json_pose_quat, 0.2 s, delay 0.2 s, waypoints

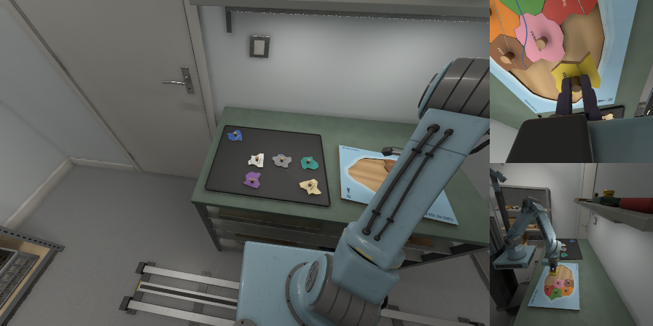R 448 -317 85, -1 0 -100, -99 14 1, 13. Base. Camera 14 194 637, 61 8 -79, 13 -99 0
{"arm": {"position": [0.448, -0.317, 0.085], "rotation": [0.004, 0.655, -0.755, -0.003], "gripper": 0.013}, "base": [0.000, 0.000, 0.000]}

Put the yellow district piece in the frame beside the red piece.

{"arm": {"position": [0.423, -0.354, 0.052], "rotation": [0.003, 0.637, -0.771, -0.004], "gripper": 0.000}, "base": [0.000, 0.001, 0.000]}
